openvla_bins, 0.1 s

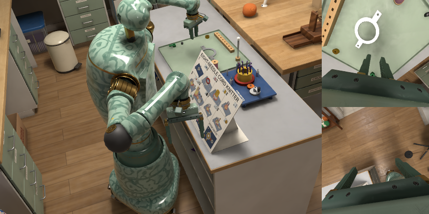R 93 112 1279, 16 94 31, -98 17 -3, 110. L 198 -425 2057, 13 73 68, -73 53 -43, 27. Base. Camera 1241, -12 -73 -68

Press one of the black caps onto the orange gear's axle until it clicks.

128 128 128 128 128 128 255 118 122 147 128 125 125 63 128 128 128
